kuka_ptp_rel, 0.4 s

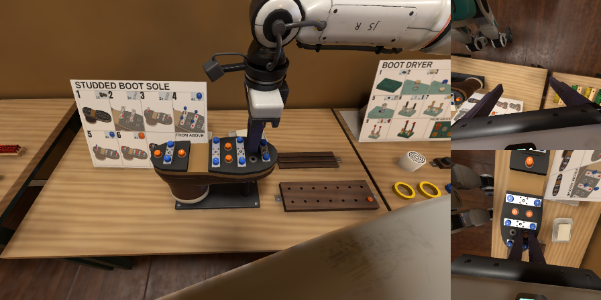R joints 101 46 -93 116 -81 91 -3, 395 -173 962, 0 0 -100, 96 -28 0, 13. L joints -10 119 25 109 122 -93 28, 365 381 1088, 0 0 -100, 0 100 0, 128. Torso joints 343. Base. Head -18 52. Camera 141 -23 1305, 59 -19 -79, -31 -95 0

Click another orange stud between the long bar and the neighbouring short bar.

R: PTP_REL {A1 -0.07, A2 -0.10, A3 0.03, A4 -0.15, A5 0.06, A6 0.01, A7 -0.05}
R: GRIP(28.4)
L: PTP_REL {A1 -0.03, A2 -0.01, A3 -0.02, A4 0.05, A5 -0.04, A6 0.06, A7 0.03}
